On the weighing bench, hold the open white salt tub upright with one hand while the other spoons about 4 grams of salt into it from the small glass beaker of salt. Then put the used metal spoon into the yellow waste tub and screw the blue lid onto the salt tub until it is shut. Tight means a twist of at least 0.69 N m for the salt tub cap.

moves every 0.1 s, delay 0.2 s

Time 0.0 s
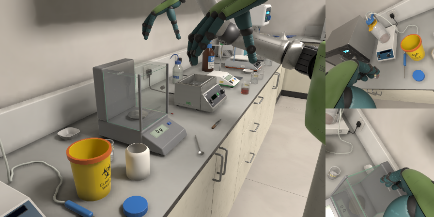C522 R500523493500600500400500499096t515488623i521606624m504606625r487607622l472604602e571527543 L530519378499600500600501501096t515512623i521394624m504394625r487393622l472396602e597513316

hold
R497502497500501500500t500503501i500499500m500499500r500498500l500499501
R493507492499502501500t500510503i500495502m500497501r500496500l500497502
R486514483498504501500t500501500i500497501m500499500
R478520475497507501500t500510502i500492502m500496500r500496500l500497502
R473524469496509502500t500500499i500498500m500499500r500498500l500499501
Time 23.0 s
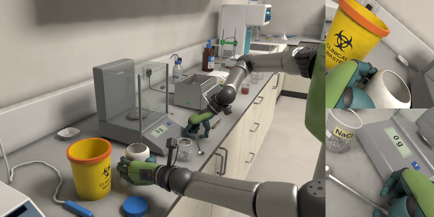C522 R535629495493600500400493496013t517527607i518567607m507544574r490540566l478540560e604567571 L479614434483528594598500518082t515502624i521405625m504404625r488404622l472403606e572578341

Lt499500500i500499500m500505500r500505500l501509504
Lt500498500i500501500m499500500r500506500l501512503
Lt501481500i500509500m500503500r500504500l501505502
Lt502463497i500518500m500508500r500504500
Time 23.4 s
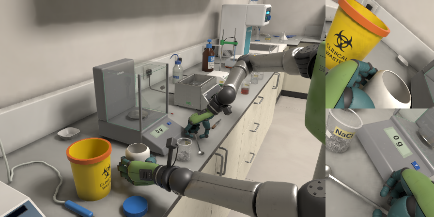C522 R535629495493600500400493496013t517527607i518567607m507544574r490540566l478540560e604567571 L479614434482528594598500518076t515500624i521408625m504409625r488410622l472409609e572578341

Lt503452491i499525499m501513499r500506500
Lt502454491
Lt502455490i499527498m500515498l500502500
Li500528498
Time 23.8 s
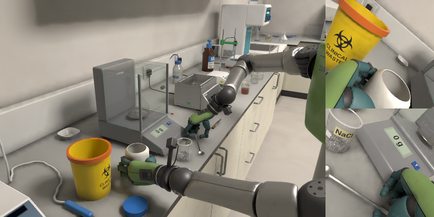C522 R535629495493600500400493496013t517527607i518567607m507544574r490540566l478540560e604567571 L479614434482528594598500518071t516495624i521408625m504409625r487410622l473412609e572578341

Lt501456490
hold
R500501500
R500502500
R500503500
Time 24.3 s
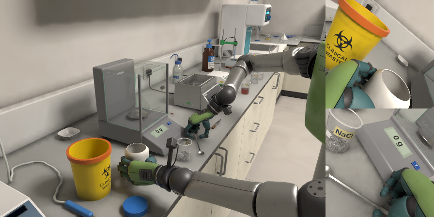C522 R535629495493600500400493496013t517527607i518567607m507544574r490540566l478540560e604567571 L479614434482528594598500518071t516494624i521408625m504409625r487410622l473414609e572578341

R499503500
R499503500
R500503500
Lt500456491m501515498
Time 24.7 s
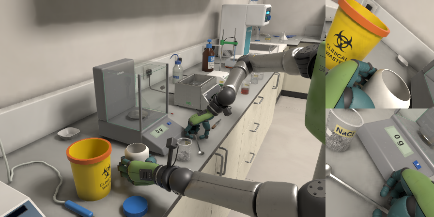C522 R535630495493600500400493496013t517527607i518567607m507544574r490540566l478540560e604567571 L479614434482528594598500518071t516494624i521408625m504409625r487410622l473414609e572578341

hold
hold
R500501500
R500502500
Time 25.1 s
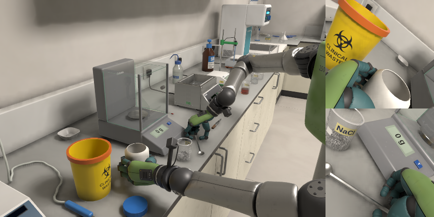C522 R535631495493600500400493496013t517527607i518567607m507544574r490540566l478540560e603568571 L479614434482528594598500518071t516494624i521408625m504409625r487410622l473414609e572578341

R500503500
R500504500
hold
hold
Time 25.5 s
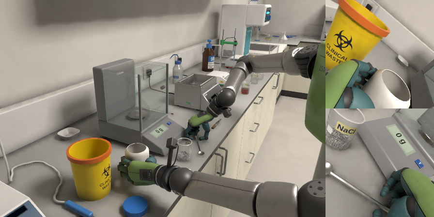C522 R535631495493600500400493496013t517527607i518567607m507544574r490540566l478540560e603568571 L479614434482528594598500518071t516494624i521408625m504409625r487410622l473414609e572578341

R500502501t500502500i500498500
Rt500505500i500496500 Lt499455491r501508500
R500502501499500500500i500496500
Ri500496501
Ri501496501
Ri501495500
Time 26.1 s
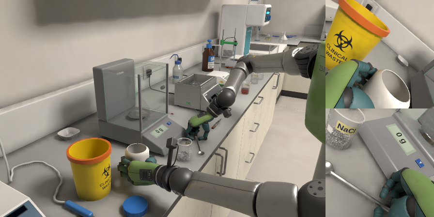C522 R535632495493600499400493496008t517531606i518564607m507544574r490540566l478540560e604568571 L479614434482528594598500518071t514495624i521409625m504409625r488410622l473414609e572578341

Rt501502501i501495500
R500502500t500503501i500495500 Lt502455491r500508500
Rt500503501i500495500
Rt500503501i500495500
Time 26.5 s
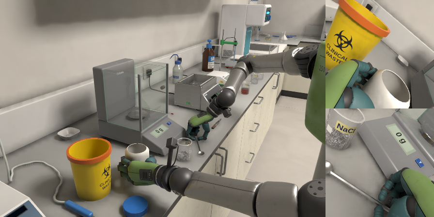C522 R535632495493600499400493496002t517534606i519558608m507544574r490540566l478540560e604568571 L479614434482528594598500518071t514495624i521409625m504409625r488410622l473413609e572578341

Ri500496500
Rt500499500i500499500
R500503500t501501498i501498498m500500499r500500498l501500499
Rt501503497i501496497m500500497r500500497l501500497
R501498500501500499500r500500497
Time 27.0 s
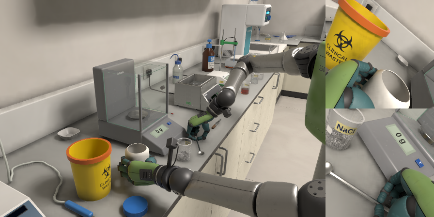C522 R535632495493600499400493496000t517536606i519553608m507544574r490540566l478540560e604568571 L479614434482528594598500518071t514495624i521409625m504409625r488410622l473413609e572578341

R501494500t500504499i500495498m500500497r500500497l501500497
R499491499m500500497r500500497
R499491500t500505499i501495498m500500497r500500497l500500498
R500491500m500500497r500500497l500500498
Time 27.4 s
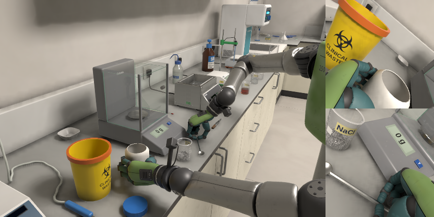C522 R535630495494600500400494496000t518536605i519553607m507544570r490540562l479540556e604568571 L479614434482528594598500518071t514495624i521409625m504409625r488410622l473413609e572578341

R500491500i501495497m500500497l500500498
Rm500500497r500501497l500501498 Lt503455491
R500498500
Rm500501497l500501498
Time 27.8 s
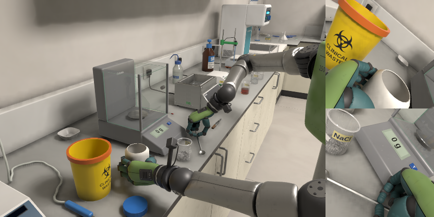C522 R535626495494600500400494496000t517537606i519553608m507544566r491540559l479540554e604566571 L479614434482528594598500518071t514495624i521409625m504409625r488410622l473413609e572578341

R500500500
Rt501507497i501493496m500501499r499502499l500501499 Lt503457492i499526498r501507500
R500500500t502511494i503489493m500500501r499502500 Lt502461493i499524498m500513498
R500498500t502515491i503486490m500500501r499502500 Lt502464495i499523499r500506500
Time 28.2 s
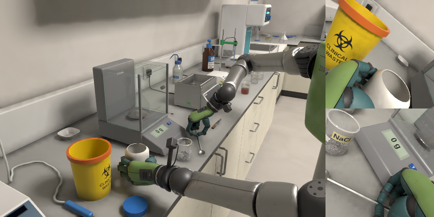C522 R535626495494600500400494496000t517537606i519553608m507545563r490541557l478541552e604566571 L479614434482528594598500518071t515495624i521408625m504409625r488410622l473413609e572578341

R498491499501500501500r500501499 Lt501465495i499522499m500512499
R496483498502499501500t502515491i503485490m500500499 Lt501467496i499521500
R492469496503498502500 Lt501468496i499520499m501511499
R489457495505498502500
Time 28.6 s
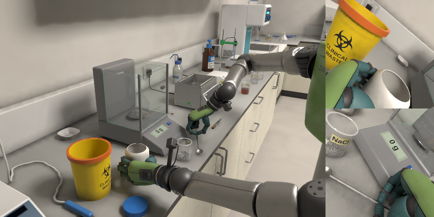C522 R535625495493600501400493496000t518537606i519552608m507545564r490543557l478542551e603566571 L479614434482528594598500518071t515495624i521409625m504409625r488410622l473413609e572578341

R488449494506498503500e483483494 Lt501469497
R488448493506498503500e481481493 Li500519500
R489453493507498502500e478484489 L501497500m500510499
R489461492510498502500e476486486 L503494500
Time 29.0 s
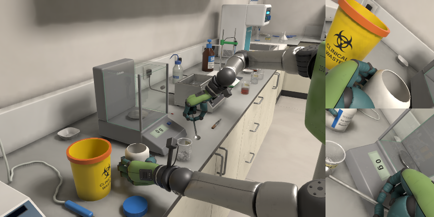C522 R531607493489599507401490493000t518537606i519552608m507545563r490543556l478542551e598561570 L479614434482528594598500518071t515495624i521409625m504409625r487410622l473413609e572578341

R491471491513498502500 L510491500500499500500
R493479490515499502500 L519492500500498500500
R493483488517499502500 L528494499500497500500
R493485487518498501500 L536498499500497500500
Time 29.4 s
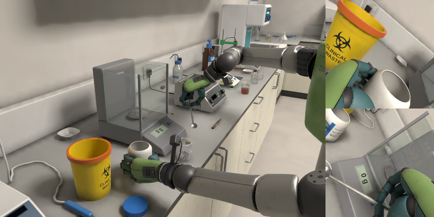C522 R526589490485596524402488487000t518537606i519552608m507545563r490543556l478542551e588554564 L482612434481528594598500519072t515496624i521409625m504409625r487410622l473413609e571572339

R494486487517499501500 L537501498500497500500
R495487486517499502500 L534502499500498500500
R494488485517498502500 L523504500500499500500
R494489484517498501500e478483469 L514507501
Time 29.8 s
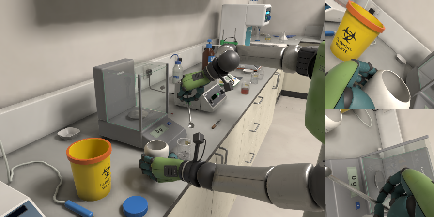C522 R523583486483588545402490483000t518537606i519552608m507545563r490543556l478542551e575550552 L495611434477528593597500524072t515496624i521409625m504409625r487410622l473413609e571562333

R494489483517499501500e480476467 L506507501
R495490483517499502500e482472466 L502505500500500500500
R495491483517499502500e485472466
R495492482517498501500e488472464 L500501500
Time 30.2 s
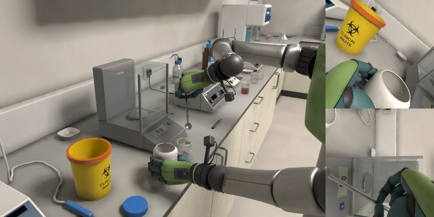C522 R521576479480571568403493478000t518537606i519552608m507545563r490543556l478542551e565542538 L502614434476528593597500525072t515496624i521409625m504409625r487410622l473413609e573562331

R495494481517498501500e490475463
R495497482516498501500e492477463
R496504486513499501500e494484468 Lt502470497
R498511489510499501500e495492473
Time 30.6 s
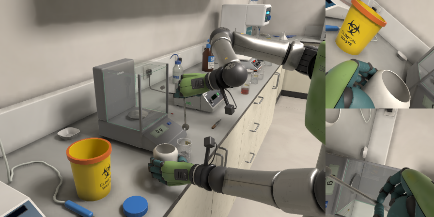C522 R518573471476550583403497475000t518537606i519552608m507545563r490543556l478542551e560530522 L502614434476528593597500525072t515496624i521409625m504409625r487410622l473413609e573563332

R499516493506499501500e497495480
R500515497e499494488
R500508500e500496494
hold
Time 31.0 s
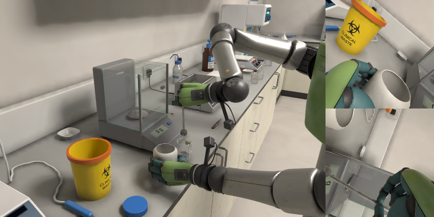C522 R517577467475538589404498473000t518537606i519552608m507545563r490543556l478542551e558525510 L502614434476528593597500525072t516496624i521409625m504409625r487410622l473413609e573563332

hold
R501503500501500500500
R501507499503500500500
R501512499505500500500
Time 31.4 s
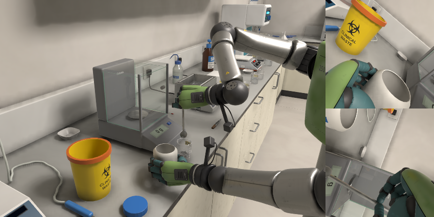C522 R517578468475539589404498473000t518537606i519552608m507545563r490543556l478542551e558524509 L502614434476528593597500525072t516496624i521409625m504409625r487410622l473413609e573563332

R502517499506500500500
R502522501504500500500
R501525501502500500500
R500525502e497513494 Lt500470497r501505500
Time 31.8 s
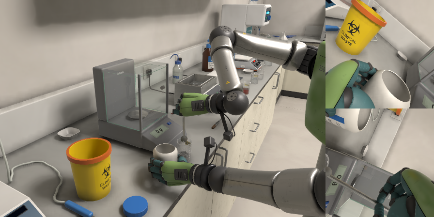C522 R518583467475532591404500473000t518537606i519552608m507545563r490543556l478542551e557527505 L502614434476528593597500525072t516496624i521409625m504409625r487410622l473413609e573563332

R500523502
R500519501499500500500
R500516501498500500500
R500513501496500500500
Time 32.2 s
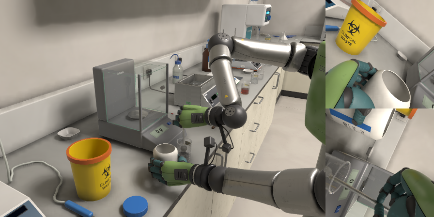C522 R518595468475531592404501473000t518537606i519552608m507545563r490543556l478542551e555534503 L502614434476528593597500525072t515496624i521409625m504409625r488410622l473413609e573563332

R500510502494500499500
R500506503491500499500
R500505504489500499500
R500506503487500498500
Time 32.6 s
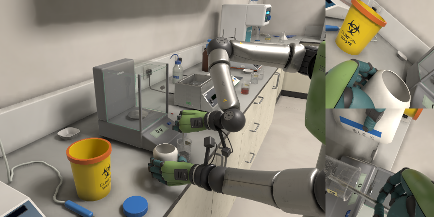C522 R518600469475537589404499474000t518537606i519552608m507545563r490543556l478542551e555538505 L502614434476528593597500525072t515496624i521409625m504409625r488410622l473413609e573563332

R500506503487500498500
R500505504487500498500e505500520
R500504505488500498500
R499500506489500499500
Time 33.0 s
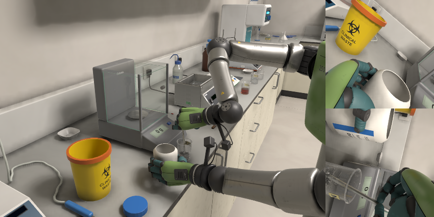C522 R518602470476554581403496474000t517537606i519552608m507545563r490543556l478542551e556539513 L502614434476528593597500525072t515496624i521409625m504409625r488410622l473413609e573563332

R499498507489500499500
R498496509488500499500
R499496511488500498500
R499497512486500498500
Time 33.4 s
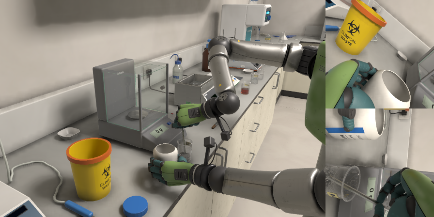C522 R517603472478568570403494475000t517537606i519552608m507545563r490543556l478542551e559539523 L502614434476528593597500525072t515496624i521409625m504409625r488410622l473413609e573563332

R498498512485500498500
R498501513484500498500e518502533
R499504512483500498500e519504532
R499505511482500498500
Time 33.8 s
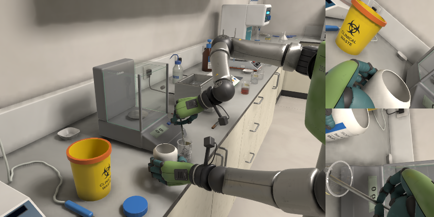C522 R517602476480580556403492476000t518537606i519552608m507545563r490543556l478542551e565539536 L502614434476528593597500525072t515496624i521409625m504409625r488410622l473413609e573563332

R499506510483500498500
R499507509483500498500
R499508508483500498500
R499509508483500497500
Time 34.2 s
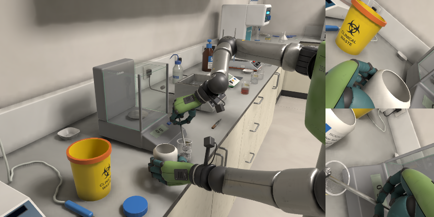C522 R516605481483594531403489479000t518537606i519552608m507545563r490543556l478542551e573542550 L502614434476528593597500525072t515496624i521409625m504409625r488410622l473413609e573563332

R499509507483500498500
R500508506483501498500
R500506505485501498500e517504514
R499502505489500499500
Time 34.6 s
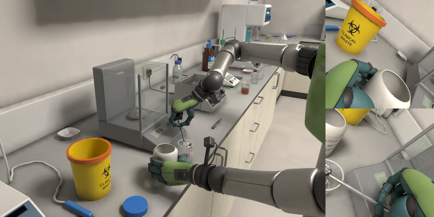C522 R516609483486599506402487482000t518537606i519552608m507545563r490543556l478542551e583547560 L502614434476528593597500525072t515496624i521409625m504409625r488410622l473413609e573563332

R499498505492500499500
R500497503494500499500
R500497502
R500498501499500500500
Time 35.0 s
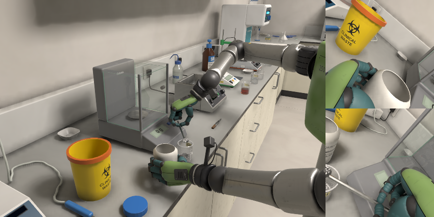C522 R516610484489599490402487484000t518537606i519552608m507545563r490543556l478542551e589549565 L502614434476528593597500525072t515496624i521409625m504409625r488410622l473413609e573563332

hold
hold
hold
hold
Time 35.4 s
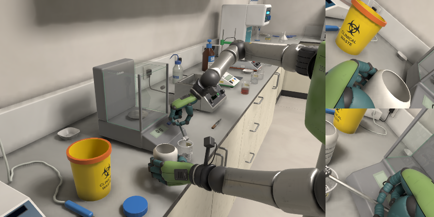C522 R516609484489599488402487485000t518537606i519552608m507545563r490543556l478542551e590548566 L502614434476528593597500525072t515496624i521409625m504409625r488410622l473413609e573563332

R498498498499500500500
R496495495
R493492492498500500500
R490490488498501500500
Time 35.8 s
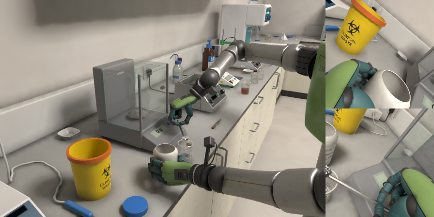C522 R515609484489599488402487485000t518537606i519552608m507545563r490543556l478542551e590548566 L502614434476528593597500525072t515496624i521409625m504409625r488410622l473413609e573563332

R488491484499503500500
R487493480500505500500
R486495476501508500500
R486497474502510500500e472498472
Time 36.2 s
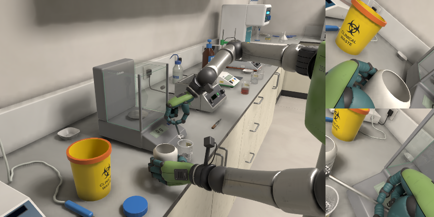C522 R512605479489598486402487487000t518537606i519552608m507545563r490543556l478542551e585548562 L502614434476528593597500525072t515496624i521409625m504409625r488410622l473414609e573563332

R487497475503509501500e473496471
R489496478505507503500
R492495485508504505500
R495493491511502507500
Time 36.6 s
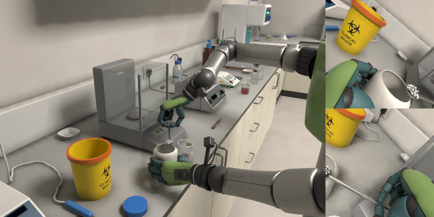C522 R505603467486599491401486500000t518537606i519552608m507545563r490543556l478542551e574547551 L502614434476528593597500525072t515496624i521409625m504409625r488410622l473413609e573563332

R498491495513499509500
R500491496514498510500
R500491496515498509500
R501491495515497509500e491489484
